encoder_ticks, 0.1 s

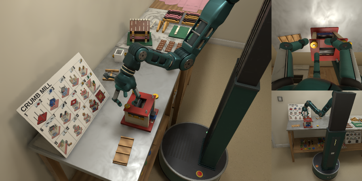R joints -50 25 96 8 -83 170, 383 381 1017, 0 -1 -100, -48 -88 1, 52, tips 0 -35 153, 30 17 153, -29 17 153. Torso joints 798. Base. Camera 89 965 1700, 28 -67 -69, -92 -39 0
1482,2338,3146,2135,1104,3981,52,0,-35,153,30,17,153,-29,17,153,798,0,0,2048

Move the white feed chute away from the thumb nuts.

1545,2351,3144,2154,1059,3950,75,0,-46,153,39,23,153,-40,23,153,798,0,0,2048
